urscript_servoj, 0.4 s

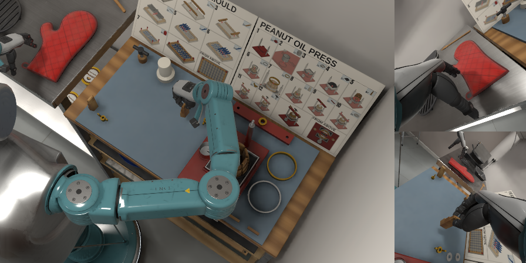R joints 88 68 -92 97 116 -55 -52, 468 -288 163, 2 2 -100, 33 94 3, 4, tips 15 37 124, 24 55 125, 6 57 125. L joints 11 39 -7 134 28 -92 30, 415 281 122, 0 0 -100, -100 0 0, 96, tips 15 12 123, 21 -106 124, 4 -106 125. Torso joints 362. Base. Camera -57 -578 1387, 34 16 -92, 42 -91 -1
servoj([1.5374, 1.1821, -1.5974, 1.6996, 2.0195, -0.9599, -0.9116]) # right
rq_move(245) # right
set_thumb([0.015, 0.037, 0.124]) # right
set_index([0.024, 0.055, 0.125]) # right
set_middle([0.006, 0.057, 0.125]) # right
servoj([0.1929, 0.6736, -0.1289, 2.3321, 0.4848, -1.6142, 0.5282]) # left
rq_move(0) # left
set_thumb([0.015, 0.012, 0.123]) # left
set_index([0.021, -0.106, 0.124]) # left
set_middle([0.004, -0.106, 0.125]) # left
set_torso([0.362])
set_base([0.000, 0.000, 0.0000])

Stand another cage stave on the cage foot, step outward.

servoj([1.5167, 1.3801, -1.5177, 1.6541, 2.1506, -1.1787, -1.1955]) # right
rq_move(254) # right
set_thumb([0.016, 0.048, 0.121]) # right
set_index([0.023, 0.050, 0.124]) # right
set_middle([0.006, 0.052, 0.123]) # right
servoj([0.1935, 0.6737, -0.1301, 2.3321, 0.4835, -1.6151, 0.5285]) # left
